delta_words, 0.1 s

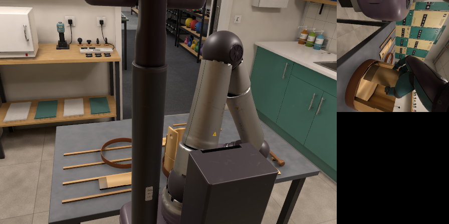R 149 607 792, -26 59 76, -95 -1 -32, 34, tips 14 14 124, 15 80 126, 6 45 63, -10 43 56, -22 41 51. Base. Camera 729, 3 47 88, 100 -7 0

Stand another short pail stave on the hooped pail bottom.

R right 1 down 7 away 1 tipaway 0 close 15t501513499i501487499m500500500r500500500l500500500 B500500500
